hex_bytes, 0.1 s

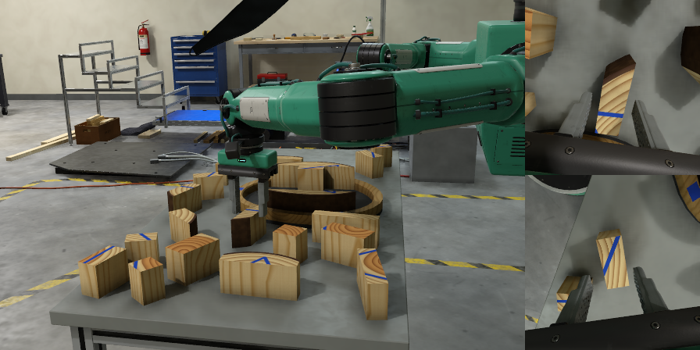R 290 331 1555, -1 100 0, -91 -1 -41, 50. L -38 381 1098, 0 100 0, -91 0 42, 49. Camera 441, -1 27 96, 100 3 0

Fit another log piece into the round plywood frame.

8008008008008008008BB7FF7FC81D8008008008CE
